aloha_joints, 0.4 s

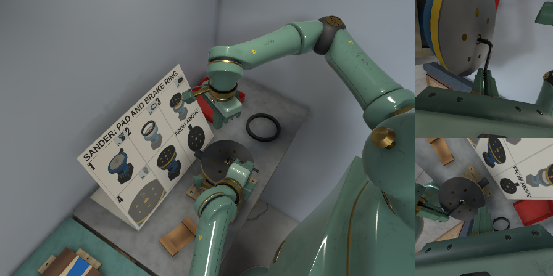R joints 97 44 -91 107 -122 111 144, 438 -189 1133, -1 0 -100, 90 -43 -1, 0. L joints 31 12 -56 115 75 -67 -93, 313 -149 1075, 0 -90 -43, 2 -43 90, 5. Torso joints 438. Base. Camera 209 309 1810, 27 -53 -81, -85 -52 6
[0.541, 0.203, -0.980, 2.009, 1.304, -1.169, -1.623, 0.05, 1.700, 0.759, -1.591, 1.876, -2.131, 1.931, 2.505, 0.00, 0.438, 0.000, 0.000, 0.000]

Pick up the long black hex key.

[0.366, 0.089, -0.976, 2.085, 0.857, -1.214, -1.353, 0.00, 1.699, 0.759, -1.591, 1.875, -2.131, 1.931, 2.504, 0.01, 0.438, 0.000, 0.000, 0.000]
